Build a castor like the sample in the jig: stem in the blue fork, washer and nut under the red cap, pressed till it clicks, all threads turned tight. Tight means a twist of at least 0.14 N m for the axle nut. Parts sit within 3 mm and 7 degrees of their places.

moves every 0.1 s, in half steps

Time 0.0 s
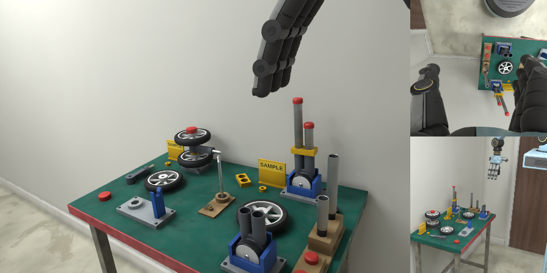C520 R537516328500600500419500559152t500408676i530590678m500590678r470590678e500340307

hold
Ri500503499r500503499
Ri500513494r500513494
Ri500521490r500521490
Ri500528482r500528482
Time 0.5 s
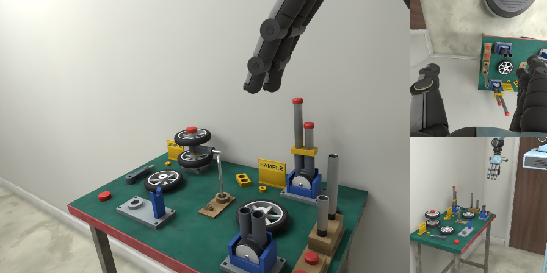C520 R537516328500600500419500559152t500408676i530606671m500590678r470606671e500340307

Ri500521485r500521485
Ri500512490r500512490
hold
Ri500508494r500508494
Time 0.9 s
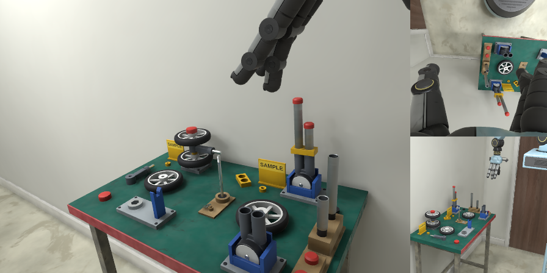C520 R537516328500600500419500559152t500407676i530618663m500590678r470618663e500340307

Ri500507494r500507494
R496498506t500504500m500497500
R491498518t500507500m500493500
R485502535t500510500m500490500
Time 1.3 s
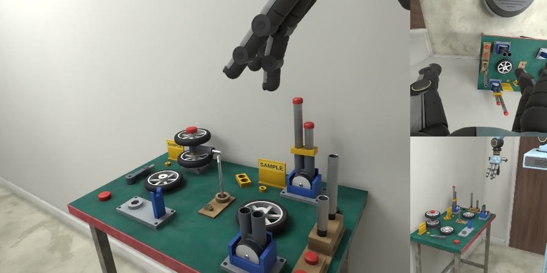C520 R536516329500600500419500559152t500411676i530624657m500587679r470624657e500339309

R476508551t500511500m500489500
R470516567t500510499m500489499
R463524579t500508499m500489499
R461528585502500502500t500507499m500490499
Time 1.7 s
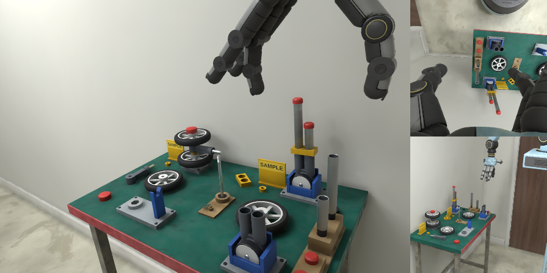C520 R531519343499600499419500559126t500423676i530625657m500572678r470625657e498342320

R461530585t500506500m500490500
R463532583t500507500m500489500
R463534583t500508500m500488500
R461534583502500500500t500508500m500488500
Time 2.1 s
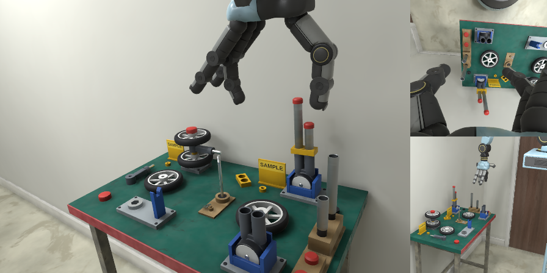C520 R523526360499600500419499559106t500430676i530625657m500560678r470625657e496347335

R461536581502500502500t500509500m500488500
R463538579t500509500m500488498
R463540579t500509500m500488492
R463542579502500500500t500509500m500488488
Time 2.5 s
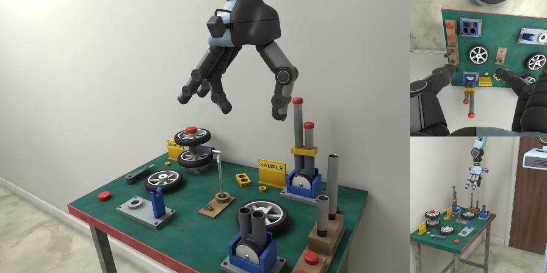C520 R515534377498600501419498559082t500439676i530625657m500545675r470625657e494355348

R463544579t500509500m500489485
R465546575502500502500t500509500m500490489
R467548575t500510497m500490494
R467554573502500500500t500511492m500490498
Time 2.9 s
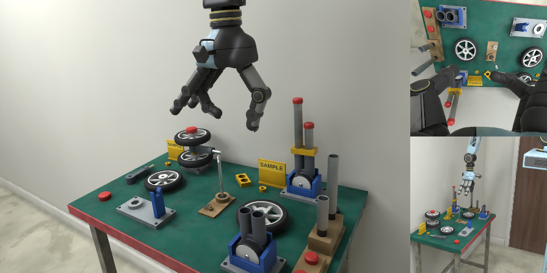C520 R508544393497600501419497559059t500449676i530625657m500531661r470625657e491365361

R465558571504500500500t500512487m500494500e478558559
R468562565t500511484m500495500e480562555
R472566561502500500500t500510488m500497500
R478568551t500509493
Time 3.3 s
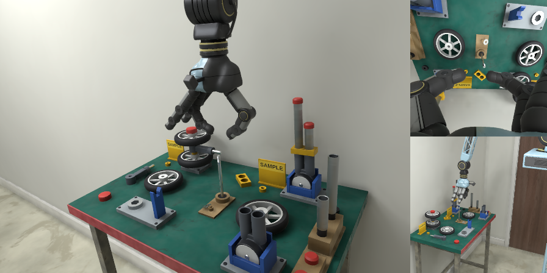C520 R501559409496600502420496559035t500465658i530625657m500524660r470625657e486378373

R483568539502500500500t500507498
R489558524t500506500m500499500
R494544512t500505501
R498524504t500502500m500499499
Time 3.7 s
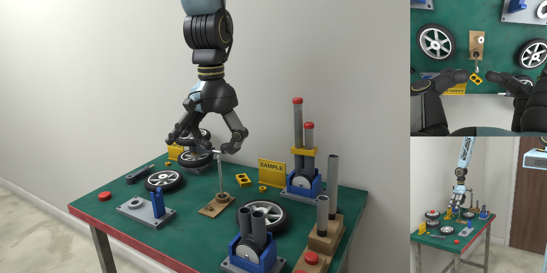C520 R499570414496600503420495559027t500472658i530625657m500523660r470625657e485391379

R498510500t500503499i500498501m500495498r500498501
Rt500501500i500500499m500499500r500500499
Ri500501499r500501499
Rt500502501m500503501
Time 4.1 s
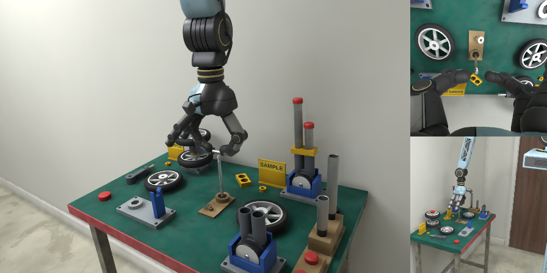C520 R499570414496600503420495559024t500473658i530625657m500521660r470625657e486392379

R504508500
R508522504m500501500
R508536504
R504542502
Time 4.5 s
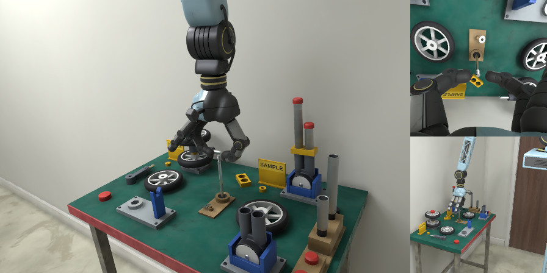C520 R500574415496600503420495559024t500475658i530625656m500523660r470625656e486396379

R502538502
R500532500
R500520500
hold
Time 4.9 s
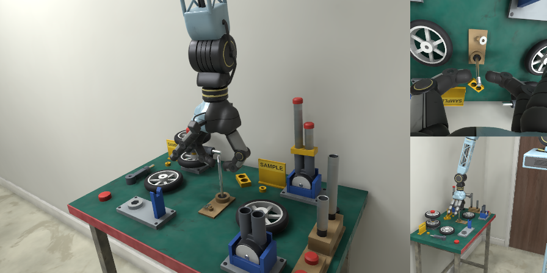C520 R500582415496600503420495559024t500475658i530625656m500523660r470625656e487403380

R500500500
Rt500502500m500498500
Rt500505500m500495500
hold
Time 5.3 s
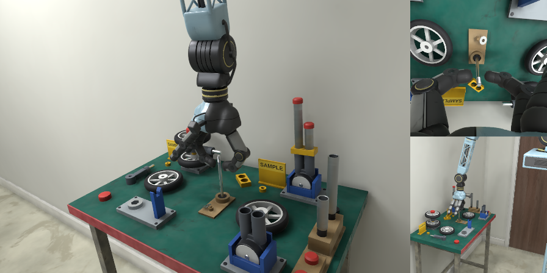C520 R500581415496600503420495559021t500476658i530625656m500521660r470625656e487403380

Rt500504500m500495500
Rt500504500m500495500
Rm500495500
Rt500504500m500495500
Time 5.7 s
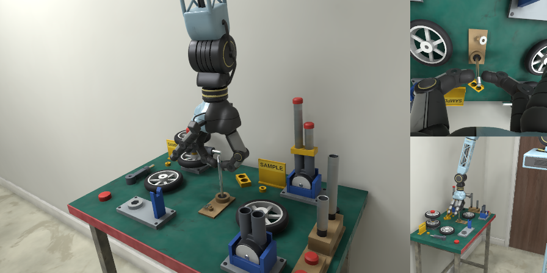C520 R501581415496600503420495559010t500481658i530625656m500514660r470625656e487403380

Rt500504499m500495500
Rt500504499m500495500
Rt500501500m500498500
Rt500501499i500498501m500498498r500498501
Rt500502498i500495505m500495497r500495505
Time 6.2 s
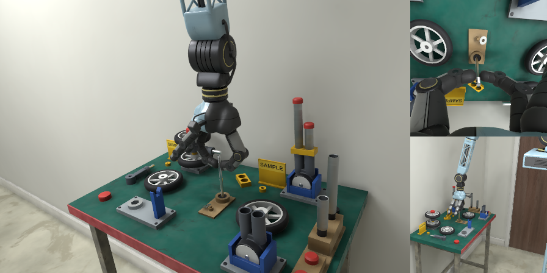C520 R500581415496600503420495559005t500483658i530624658m500511660r470624658e487403380

Rt500504497i500493506m500493495r500493506
Ri500492506m500493496r500492506
R500500500t500505498i500492506m500493497r500492506
Ri500492506m500493497r500492506
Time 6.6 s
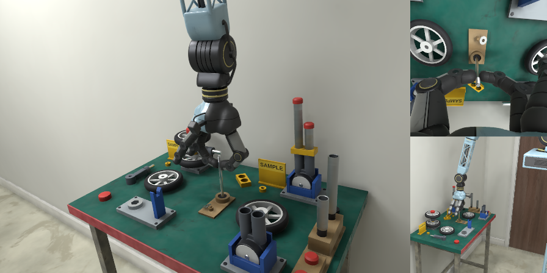C520 R500582415496600503420495559003t500484657i530615665m500510659r470615665e487403380

Ri500492505r500492505
R500496500t500504498i500492505r500492505
R500482500i500492505r500492505
R496468500i500492505r500492505
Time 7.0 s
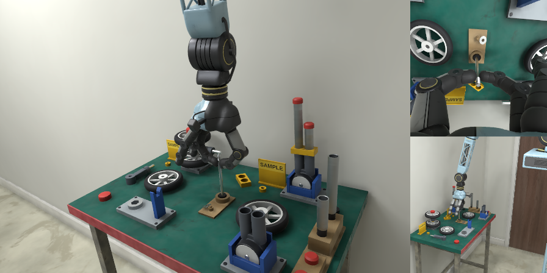C520 R500580415496600503420495559003t500484658i530607670m500511660r470607670e487401380

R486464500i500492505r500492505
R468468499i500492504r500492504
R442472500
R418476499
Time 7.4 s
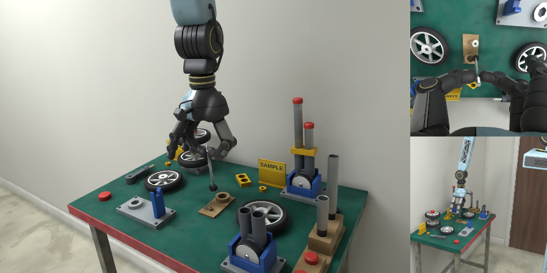C520 R492573415496600503420495559003t500484658i530597675m500511660r470597675e483394382

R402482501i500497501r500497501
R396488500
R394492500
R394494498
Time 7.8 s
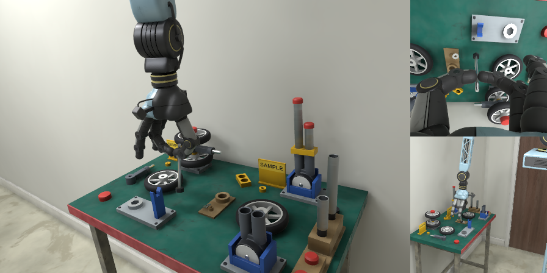C520 R470570415496600503420495559000t500486657i530595676m500507658r470595676e469388390

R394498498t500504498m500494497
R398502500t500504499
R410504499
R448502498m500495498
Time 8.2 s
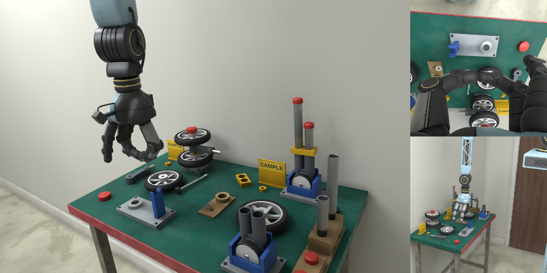C520 R450571415497600503420495559000t500487657i530595676m500506658r470595676e454387397

R484500499
R502500500500500502500
Ri500498501m500496499r500498501
Rt500501500i500501500m500500501r500501500
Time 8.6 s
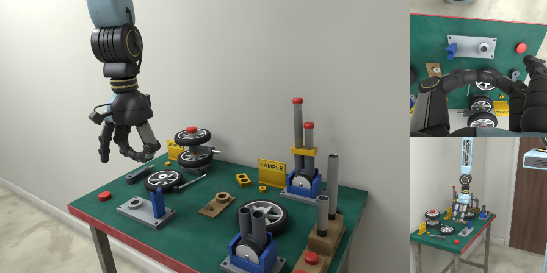C520 R450571415496600503420495559000t500487657i530595676m500506658r470595676e453387398

R504498502500498498500t500499500i500504498r500504498
R518492509496496496500t500497500i500514493m500504500r500514493
R535488521492492492500t500494500i500517491m500509500r500517491
R557490536488482486500t500494501i500521487m500511501r500521487
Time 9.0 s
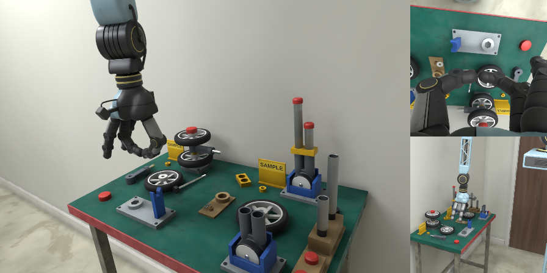C520 R455569418500600500417500556005t500484657i530608669m500512659r470608669e449386399

R574494545483474477500i500517488m500508501r500517488
R586498551479466467500i500513490r500513490e393538540
R590502555477460461500t500499500i500508493r500508493e378554542
R590506555480456455500e371574539
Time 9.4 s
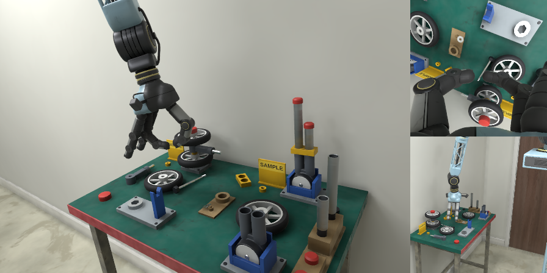C520 R474569428523596488409526531014t500480658i530624658m500518660r470624658e432393406

R592510555482456451500e363590533
R592514555486456449500i500503497r500503497e359614527
R588518553490458454500
R580526549493462460500
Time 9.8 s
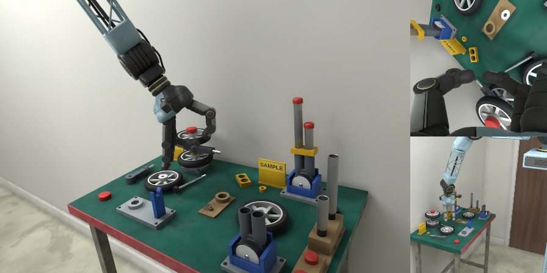C520 R494572439555583490417555500014t500480658i530622659m500518660r470622659e409412411

R569532538497470468500
R547534526501480478500
R526530513502488486500
R510518504
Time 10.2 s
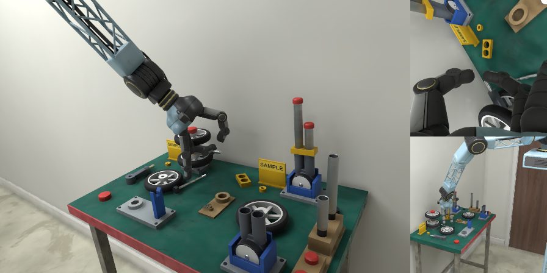C520 R502577444566575497425565490014t500480658i530622659m500518660r470622659e399432411

R502506498500496496500
hold
hold
hold
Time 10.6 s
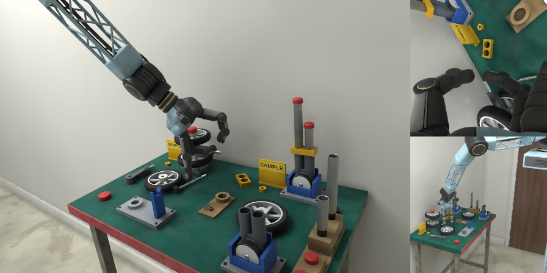C520 R502578444567574498426567489014t500480658i530622659m500518660r470622659e397434410

hold
R504500498
hold
R502500498
hold
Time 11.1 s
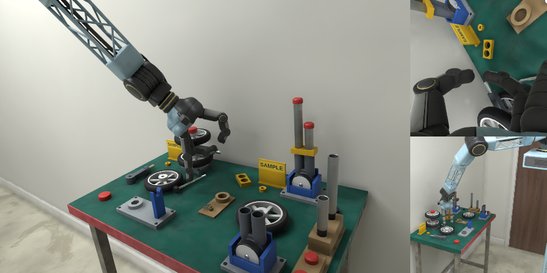C520 R503578444567574498426567489014t500480658i530622659m500518660r470622659e397434410

hold
R500512498
R500524498
R500528498
R500520500
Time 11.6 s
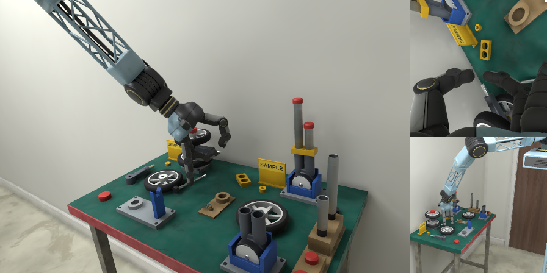C520 R503581443567574498426567489014t500480658i530622659m500518660r470622659e398438410

R500514498
R502508498
R506504496
R512500492
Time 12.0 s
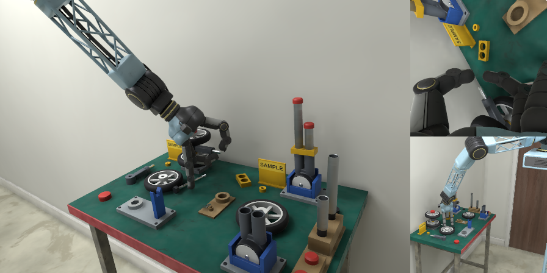C520 R503584443567574498426567489014t500480658i530622659m500518660r470622659e398440410

R518500487
R523498481
R525500475
R523500471
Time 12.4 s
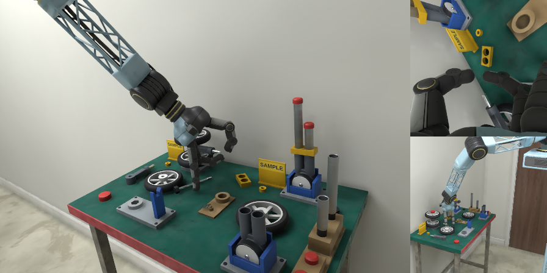C520 R508584439567574498426567489014t500480658i530622659m500518660r470622659e400440410

R521500467
R517500467r500502498
R513500464r500504497
R509500466
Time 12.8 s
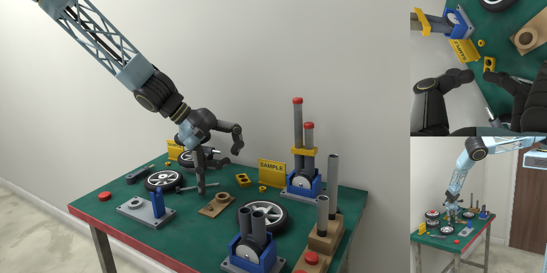C520 R511584433567574498426567489014t500480658i530622659m500518660r470622659e399441409

R507500470r500503497
R503500478r500501499
R502500488
R500496496
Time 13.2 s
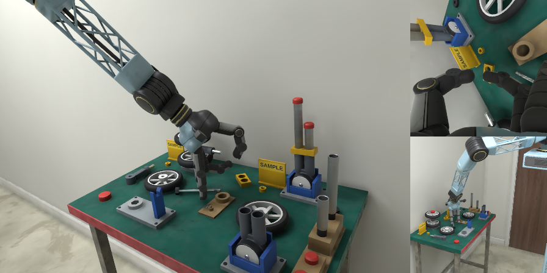C520 R512584428567574498426567489014t500480658i530622659m500518660r470625656e397442409

R500488500
R500480504
R500484504
R502492502
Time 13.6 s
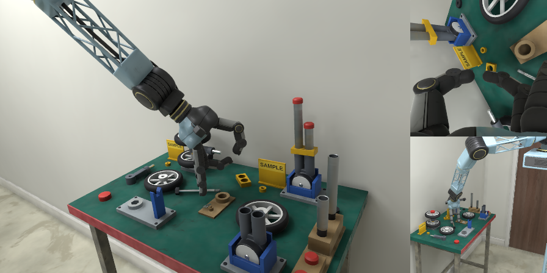C520 R512581428567574498426567489014t500480658i530622659m500518660r470625657e397439410

hold
hold
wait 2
R498500500
R498500502
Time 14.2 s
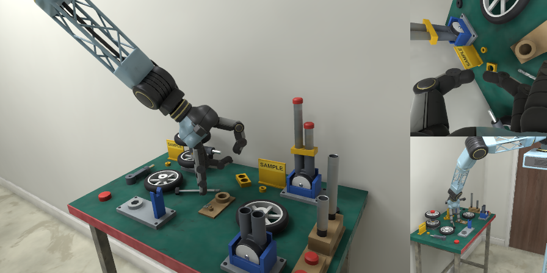C520 R512581428567574498426567489014t500480658i530622659m500518660r470625657e397439410

hold
hold
hold
R500482500500498502500
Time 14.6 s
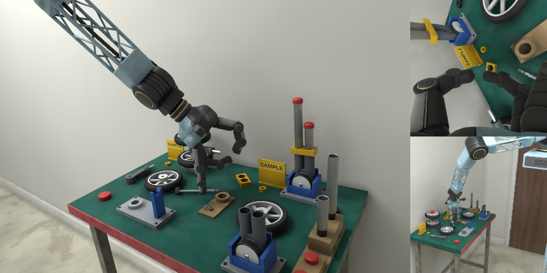C520 R512581429567574498426567489014t500480658i530622659m500518660r470625657e397439410

R498468498500496504500
R490470498502486508500
R478488495499474516500
R470502495497458524500
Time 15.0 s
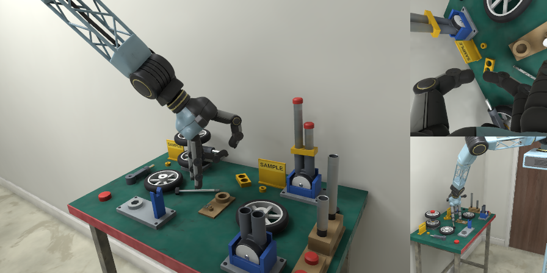C520 R509576428561579507423560478014t500480658i530622659m500518660r470625657e395433410

R466514495493446532500e532472505
R468522495489438536500e572462509
R472524497485436537500e602458506
R478528495481440533500e608466502
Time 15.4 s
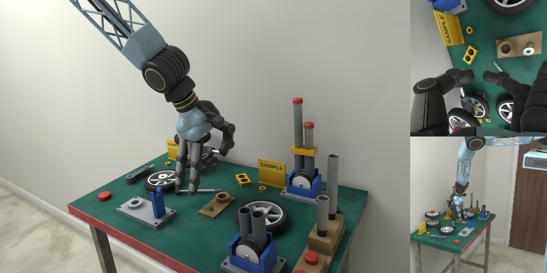C520 R502581428533592519429538441014t500480658i530622659m500518660r470625657e406427411

R482522501481444529500e602472496
R482528497479446525500e560510496
R486524504477446523500e506550496
R480536499471444521500e490576496
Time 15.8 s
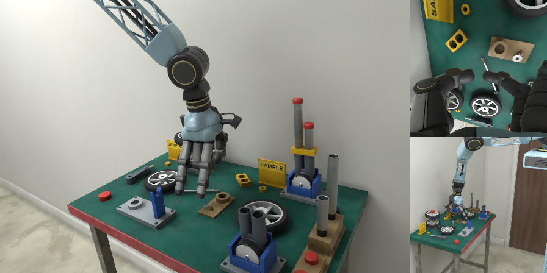C520 R497587428510599512453515413014t500480658i530622659m500518660r470625657e417429411

R482534503469442519500e496568492
R488540502469444515500e506572490
R494540498476454509500e506566490
R494532500484468505500e500552490
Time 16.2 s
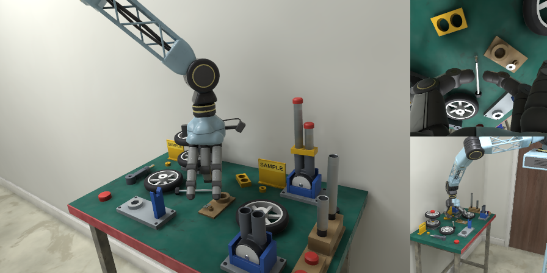C520 R495595428500600494488494401014t500480658i530622659m500518660r470625657e416443409

R496518502492484502500e500528494
hold
R502500500500498500500
hold
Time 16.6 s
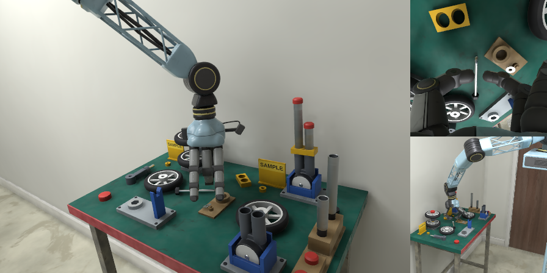C520 R495597428500600491493491401014t500480658i530622659m500518660r470625657e416447408

hold
R506498502
R512498502
R516500503
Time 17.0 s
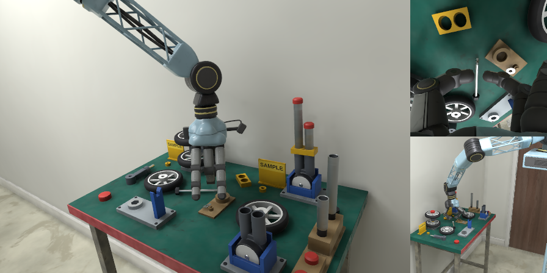C520 R496596428500600491493491401014t500480658i530622659m500518660r470625657e417447408

R514502500
R508502500
hold
R500500500
hold
R500502500
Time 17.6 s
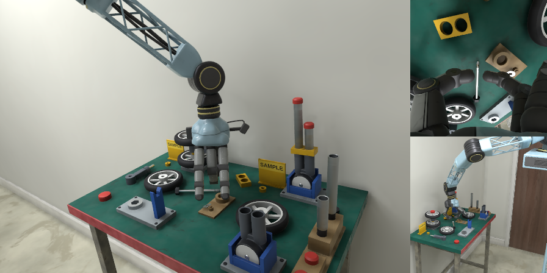C520 R498597429500600491493491401014t500480658i530622659m500518660r470625657e419448408

R500512500
R500524498
R500534498
R502536498
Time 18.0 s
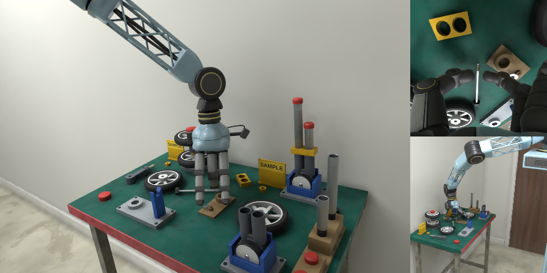C520 R498601428499600491493491401014t500480658i530622659m500518660r470625657e420451407

R500530500
R500522498
R500512502
hold
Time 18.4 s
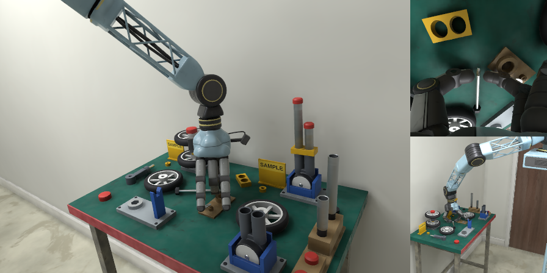C520 R498605428500600490493490401015t500480658i530622659m500519659r470625657e421455405

Rm500498501
hold
hold
R500508498m500497501
R500504500t500502500i500502498m500498501
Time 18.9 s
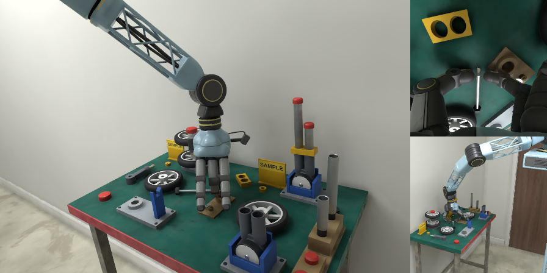C520 R498605428500599490493490401015t500480658i530622659m500519660r470625657e421455405

R500502500t500505500m500496500
Rm500495500
Rt500504500i500503497
R500502500t500504500m500495500
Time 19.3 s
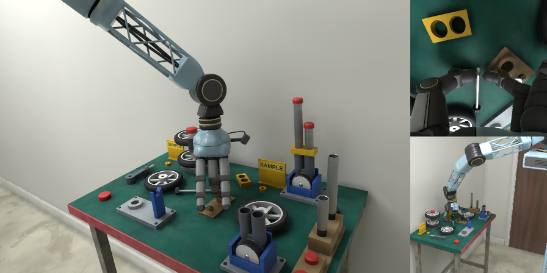C520 R498604428500600490493490401009t500484658i530621660m500517661r470625657e421455406

R500502502m500494499
Rt500503500m500494499
Rt500503500m500494499
R502498498t500504500m500495500
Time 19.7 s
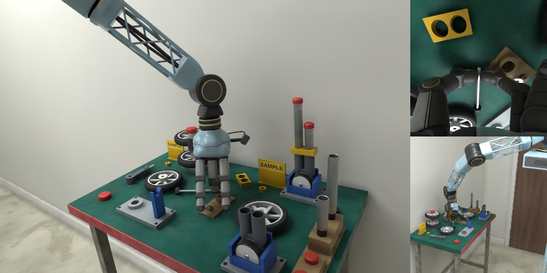C520 R498604429500600491493491401000t500488658i530621661m500511660r470625657e421454406

R502498498m500496500
R500500500t500500499i500503497m500498499r500498502
Rt500501498i500500499m500497498r500494505
Ri500499501r500493506
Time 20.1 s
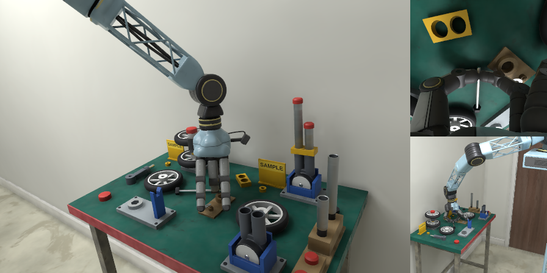C520 R498604428500600491493491401000t500489658i530620661m500509660r470624657e421454406

Rt500502499i500499501m500497499r500493506
Ri500499500r500493505
hold
R500498500t500499500i500501499m500500499r500499500
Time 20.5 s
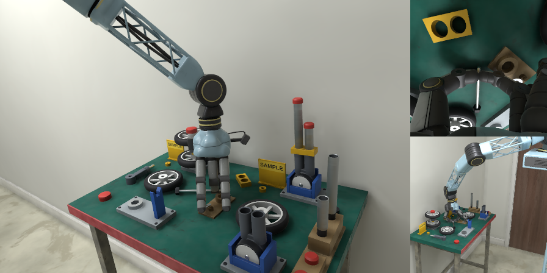C520 R498604428500600491493491401000t500489658i530616664m500509660r470614665e421454406

R500496500t500495500i500506495m500505500r500507495
R490494500t500492501i500508494m500508501r500511492
R478492499498498502500t500492500i500506495
R472496499t500495500
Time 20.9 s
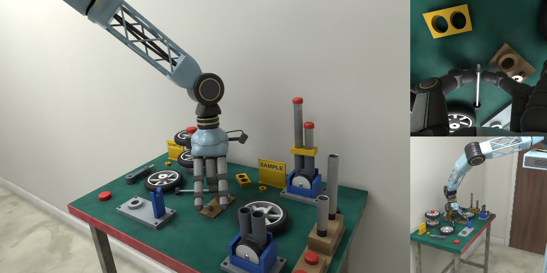C520 R496603429499600491493491401009t500483658i530624658m500515660r470623659e419453406

R474500499m500502500r500502498
R484500499
R494498500
R500500498r500503497
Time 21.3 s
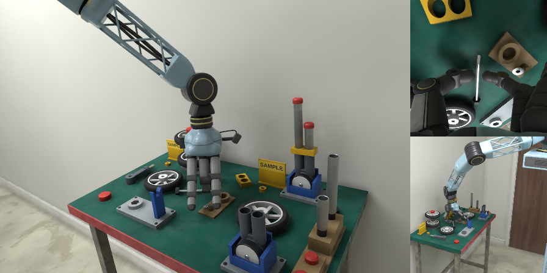C520 R492603428499600490494490401013t500481658i530624657m500517660r470622659e417452407

hold
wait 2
R500512500
R500522500
R500518498
